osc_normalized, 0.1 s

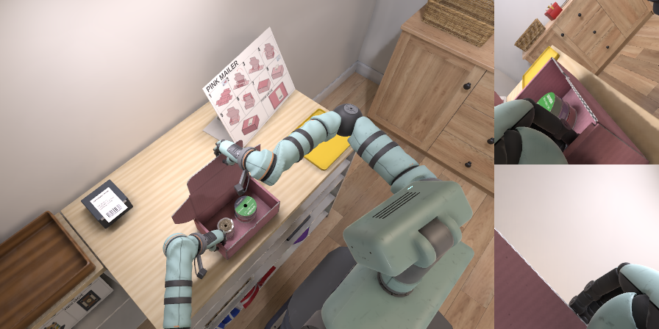R 559 -15 300, 45 0 -89, 89 -1 45, 13, tips 13 25 104, 18 51 105, 3 50 105. L 445 128 64, 0 -9 -100, 1 100 -9, 8, tips 13 -29 105, 18 -49 106, 3 -51 106. Base. Camera 102 321 1131, 39 -37 -84, -71 -71 -2

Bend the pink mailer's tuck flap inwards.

[0.003, -0.001, -0.001, 0.007, -0.094, 0.000, 0.86, 0.000, 0.000, 0.000, 0.000, -0.007, 0.000, 0.000, -0.007, 0.001, 0.000, 0.000, 0.000, 0.000, 0.000, 0.000, 1.00, 0.000, -0.011, -0.005, 0.001, 0.028, -0.004, 0.001, 0.029, -0.007, 0.000, 0.000, 0.000]
